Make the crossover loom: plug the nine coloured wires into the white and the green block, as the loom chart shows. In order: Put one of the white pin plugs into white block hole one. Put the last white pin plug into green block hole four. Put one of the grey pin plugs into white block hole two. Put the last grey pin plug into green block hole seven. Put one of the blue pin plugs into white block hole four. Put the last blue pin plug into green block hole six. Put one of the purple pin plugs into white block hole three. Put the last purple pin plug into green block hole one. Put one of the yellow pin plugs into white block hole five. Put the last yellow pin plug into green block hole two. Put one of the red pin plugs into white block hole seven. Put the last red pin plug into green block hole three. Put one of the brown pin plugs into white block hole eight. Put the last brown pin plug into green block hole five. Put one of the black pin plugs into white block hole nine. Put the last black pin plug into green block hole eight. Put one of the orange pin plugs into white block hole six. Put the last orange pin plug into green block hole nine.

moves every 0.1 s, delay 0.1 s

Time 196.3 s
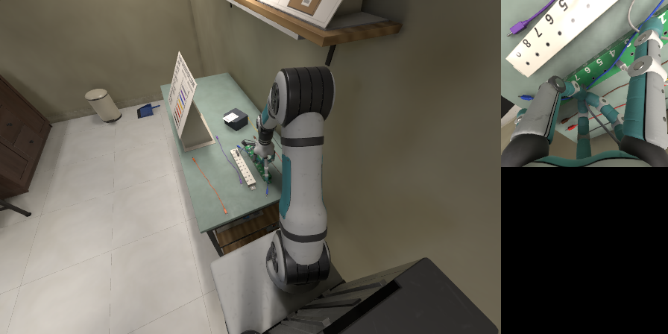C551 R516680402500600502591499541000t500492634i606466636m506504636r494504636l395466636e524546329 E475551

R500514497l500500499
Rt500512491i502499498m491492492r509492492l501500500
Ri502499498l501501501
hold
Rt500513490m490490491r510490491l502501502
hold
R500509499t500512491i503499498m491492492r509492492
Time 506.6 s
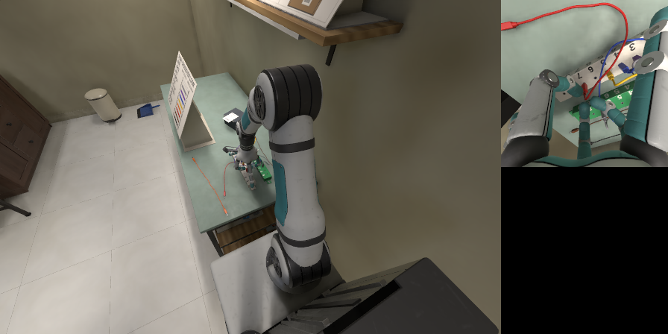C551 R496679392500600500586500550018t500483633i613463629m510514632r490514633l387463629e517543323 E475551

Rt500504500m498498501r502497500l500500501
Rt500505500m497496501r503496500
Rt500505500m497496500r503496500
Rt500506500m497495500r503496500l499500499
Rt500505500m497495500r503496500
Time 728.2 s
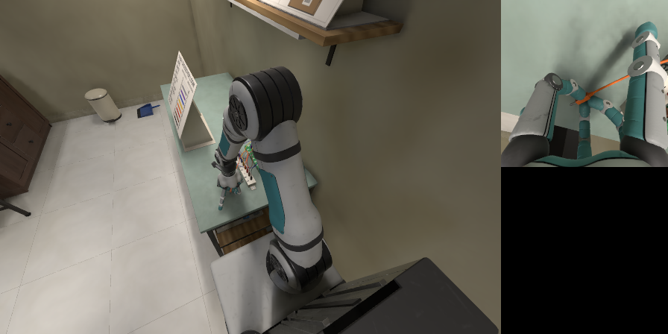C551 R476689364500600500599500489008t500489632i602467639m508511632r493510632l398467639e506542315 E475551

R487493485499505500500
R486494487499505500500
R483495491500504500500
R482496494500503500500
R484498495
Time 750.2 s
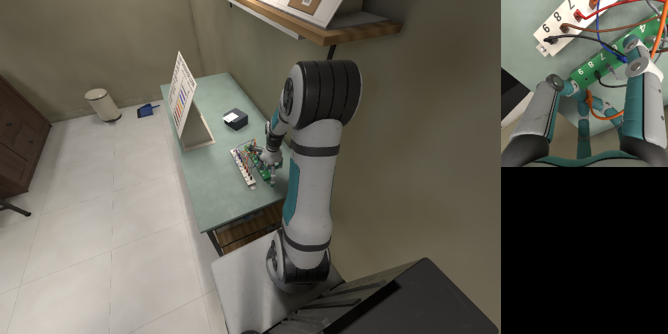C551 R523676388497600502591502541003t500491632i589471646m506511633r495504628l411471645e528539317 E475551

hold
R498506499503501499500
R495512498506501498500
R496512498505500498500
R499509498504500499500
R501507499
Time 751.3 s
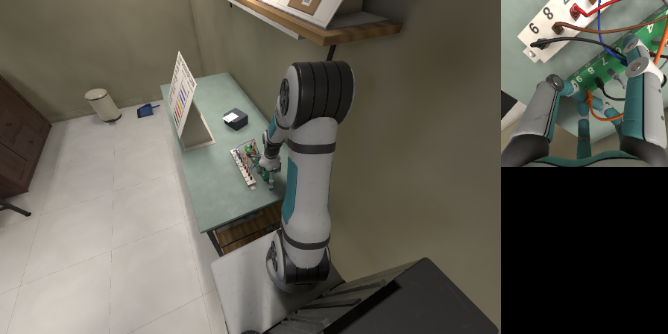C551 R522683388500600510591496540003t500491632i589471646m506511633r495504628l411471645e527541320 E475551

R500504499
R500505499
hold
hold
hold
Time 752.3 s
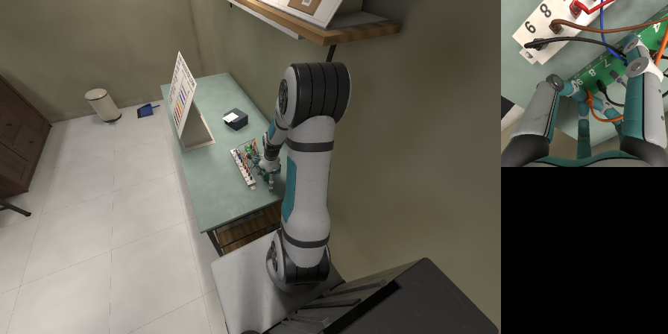C551 R522686388500599510591496540003t500491631i589471646m506512633r495504628l411471645e527542322 E475551

hold
Ri502500499m496490493r503499499l498500500
Rt500502498i511497494m499495496r500503502l489497495
Rt500495500i518495489m502500498r496508503l486496492
Rt500492501i515495490m504502499r495510504l482494487
Rt500492502i512496491l485495489
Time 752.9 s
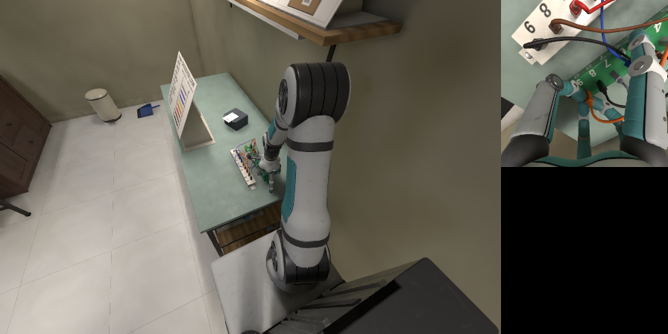C551 R522686388500600510591496540008t500488631i602467638m507512632r493508630l400468639e527542322 E475551

Ri509497492m502502501
R500497499499500500500t500499500
R500492500497500500500i503499497
R500487502496500500500
R500486502496500500500
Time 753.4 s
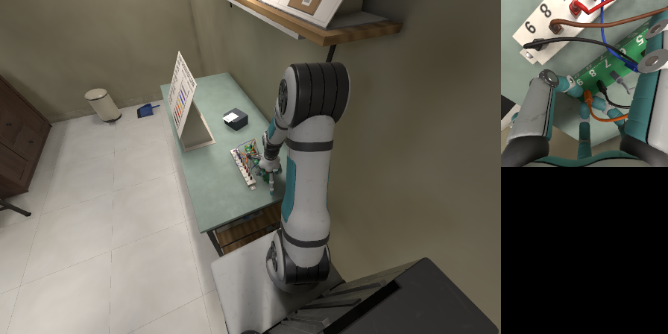C551 R522684388500600507591497540018t500483632i612464629m510514632r490514632l388464630e527541321 E475551

R500487502496500500500
R500488502496500500500
R500490502497500500500
hold
hold
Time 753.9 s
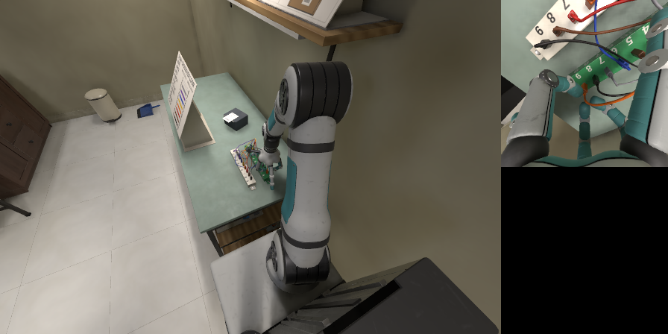C551 R522678389500600500591500541018t500483632i613463629m510514633r490514632l388464630e527541321 E475551

hold
Rt500503500m498498500r501498500
Rt500505500m497496500r502496500
Rt500505500m497496500r502496500
R501499499t500505500m497496500r503496500
Rt500505500m497496500r503496500
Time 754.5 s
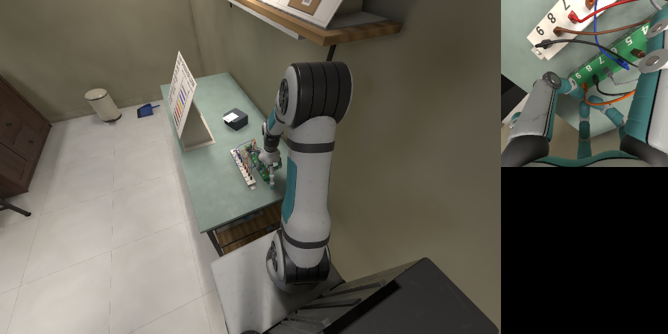C551 R522678389500600500591500541009t500488632i613463629m507510633r492510633l388464630e527541321 E475551

Rt500505500m497496500r503496500
Rt500505500m496495500r504496499
Rt500505500m495495501r505495501
Rt500505500m495494500r506495501
Rt500501499m497498498r506494499
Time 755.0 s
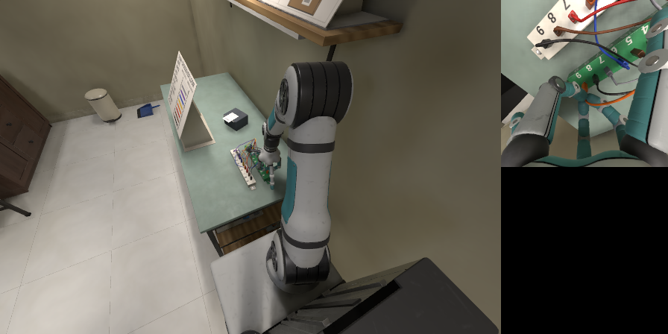C551 R522678390500600500591500541000t500493634i613463629m506506636r494506636l388464630e527541320 E475551

Rt500503497m496497497r504498497
Rt500505496i497501502m495496496r505497496l502501502
Ri495502505l506502505
Ri495502504
Ri495502504l506502505
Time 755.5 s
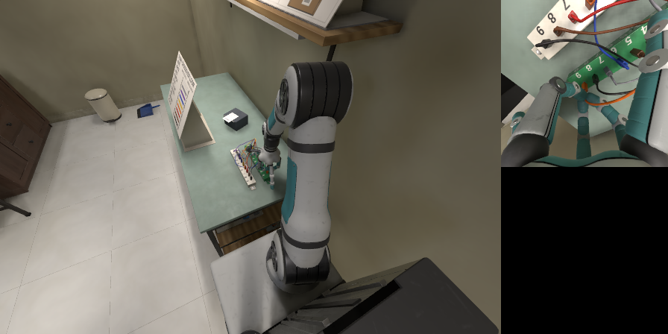C551 R522678390500600500591500541000t500493634i610464632m506505636r494503636l391465633e527541320 E475551

Ri495501504l505501504
Ri496501503l504501503
R501502499t500508493m493492494r507495494
R501505499t500514487i497501502m489487488r511490488l503501502
R501507499t500520481i495502504m486483482r514485482l505502503
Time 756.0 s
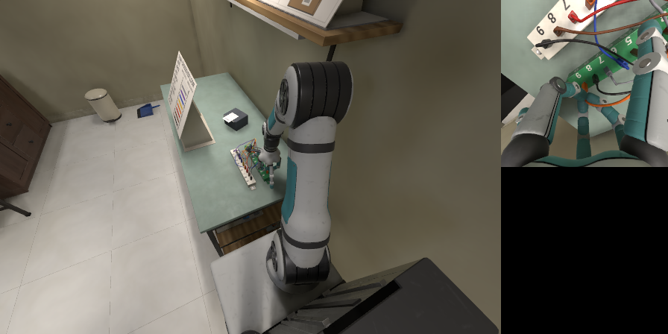C551 R522679390500600500591500541000t500494634i603466637m505505635r494503635l397467637e527541321 E475551

R500509499t500520480i494502504m486483481r515485481l506502504
R500511499i494502504l507502504
R501512498i495502503l507502504
R501510498i495502503r515485483l506502503
Ri496501502m486483483l505502503
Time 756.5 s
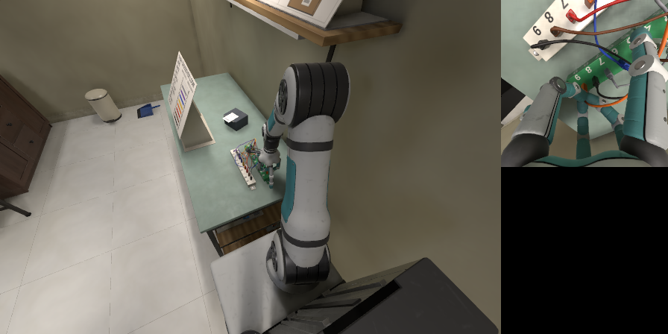C551 R522680390500600501591500541000t500494633i596469642m505504634r494502634l406469643e527542323 E475551

Ri496501502
hold
Ri497501501
Rl501500500
hold
R501509499t500517484i501500499m488486486r512488486l499499499
R501506499t500501499i510497495m499501500r502503500l490497494
R501504499t500474512i518494489m513521511r486524511l482494489
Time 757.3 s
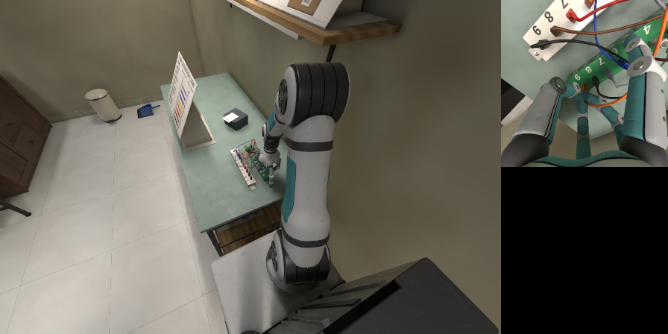C551 R522680390500600501591500541000t500494633i590471644m505504634r494502634l410471645e527542323 E475551

R501501499t500467513i517494489m518528512r480532513l479493485
R501499499t500466511i512496491m522532511r481530511
R500495499i508497493m513518504
R500495499t500493501m506508501
R501496499t500499499
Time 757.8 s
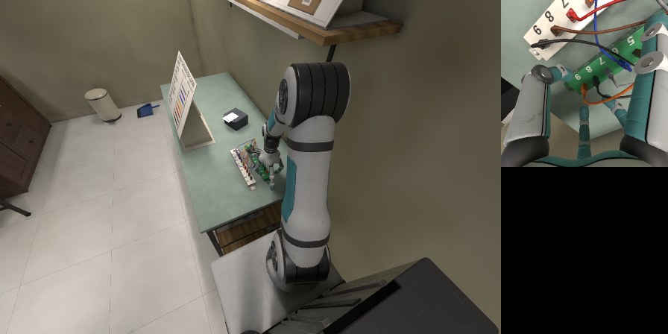C551 R522680389500600500591500541071t500457647i611464631m526536647r474535647l388463629e527541321 E475551

R501496499t500499500
R500496499
R500496500
R501496500
R501496499
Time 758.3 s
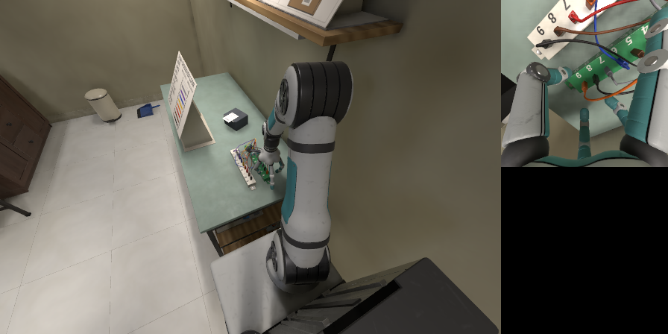C551 R522678390500600500591500541074t500455647i612463629m527537647r474536647l388463629e527541320 E475551

R501496499
R500497499
R500497499
R501497499
hold
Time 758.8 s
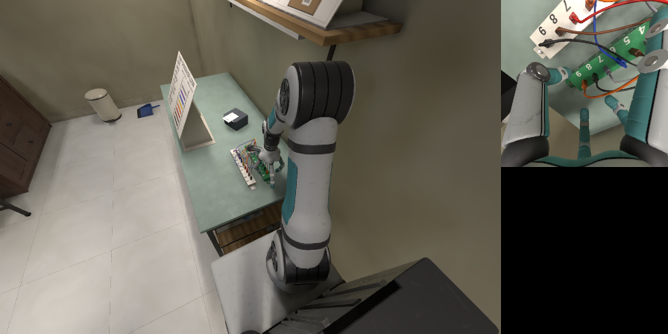C551 R522676389500600500591500541074t500455647i612463629m527537647r474536647l388463629e527540319 E475551

hold
hold
R501495498
R501491497
R501489496
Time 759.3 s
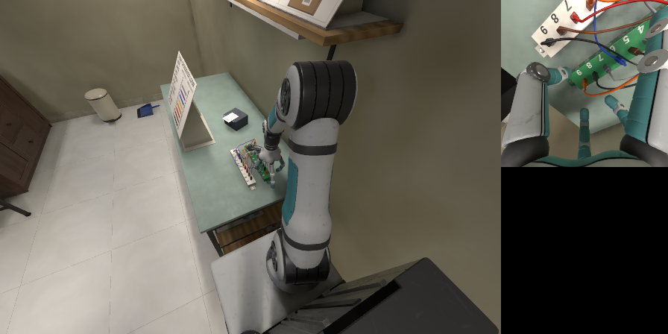C551 R522674389500600500591500541074t500455647i612463629m527537647r474536647l388463629e527539317 E475551

R502490496
R502490497
R501490497
R501490496
R502490496500499500500
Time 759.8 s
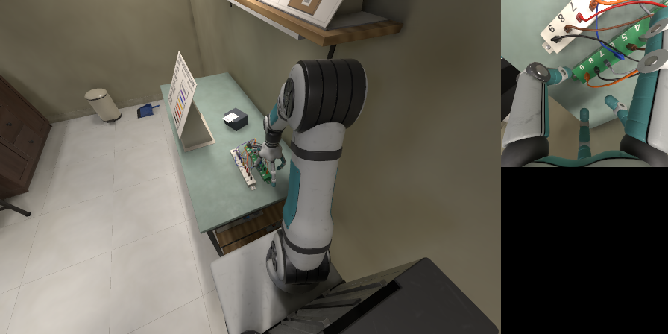C551 R523669387500600500591500541074t500455647i612463629m527537647r474536647l388463629e528537313 E475551

R502488496
R502486496
R502483497
R501480497
R501477498
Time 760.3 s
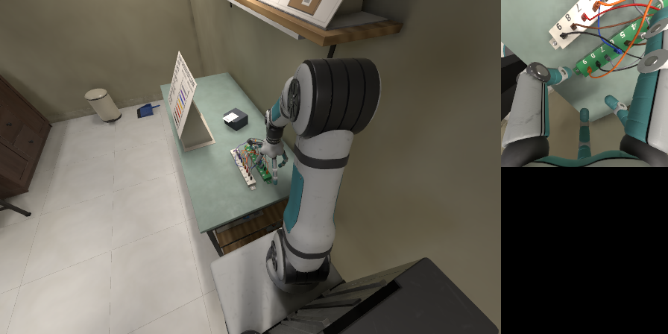C551 R523661386500600500591500541074t500455647i612463629m527537647r474536647l388463629e528534306 E475551

R502477498
R502480497
R501483497
R501490499
hold
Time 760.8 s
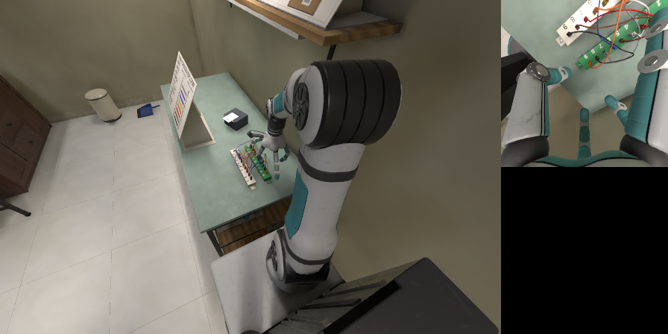C551 R524651385500600500591500541074t500455647i613463629m527537647r474536647l388463629e529532300 E475551

hold
hold
hold
R488499505500497500500
R475498512500494500500
R464499518500491500500
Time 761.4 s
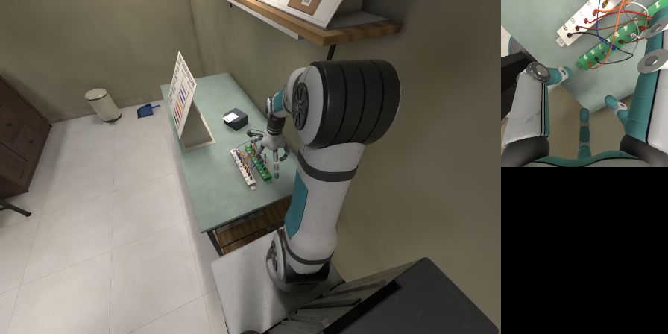C551 R520651387500600500590500544074t500455647i613463629m527537647r474536647l388463629e527533303 E475551

R457499522500489501500
R454499523500488501500
R454499523500488501500
R454499523500489500500
R455498523501489500500
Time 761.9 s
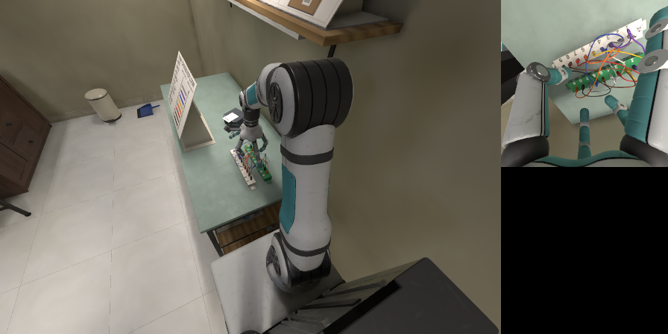C551 R496651399500600500578500562074t500455647i613463629m527537647r474536647l388463629e518539315 E475551

R455499522501488501500
R456500521500488501500
R461505519500490501500
R469511516500492501500
R477518511501494501500
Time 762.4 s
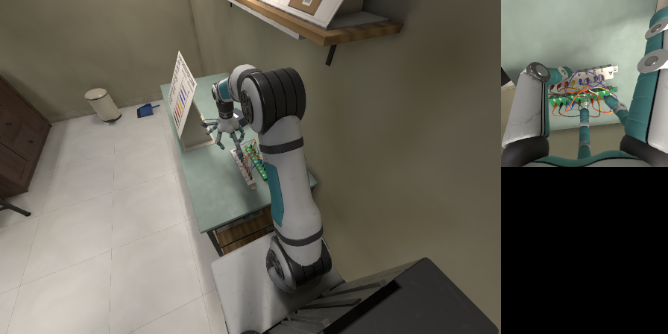C551 R472652411500600499564500577074t500455647i613463629m527537647r474536647l388463629e508549327 E475551

R483522507501496501500
R489521505501497501500
R492518504
R496510501500499500500
R500502500
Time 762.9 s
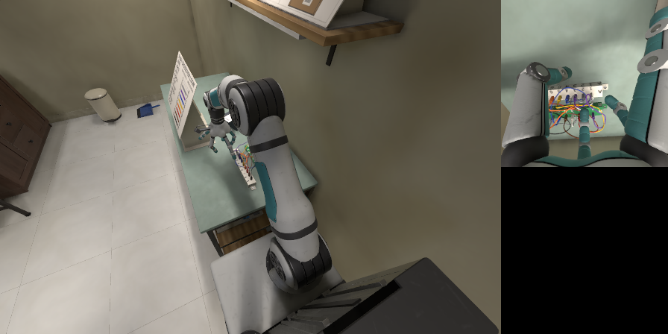C551 R464663415500600500559500581074t500455647i613463629m527537647r474536647l388463629e503555333 E475551

hold
hold
hold
R505499494500501501500
R508500489500503501500
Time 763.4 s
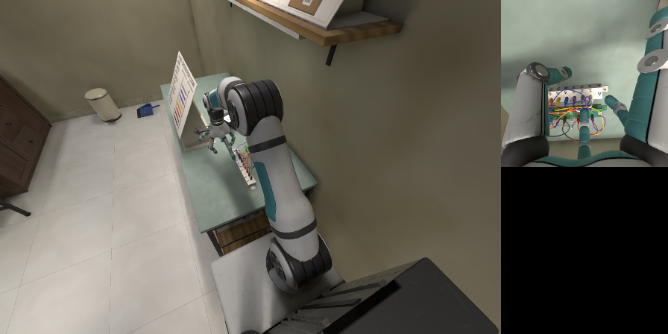C551 R464663415500600500558500581074t500455647i613463629m527537647r474536647l388463629e504554332 E475551

R509499488500503500500
R507499491500502500500
R504499495
hold
hold
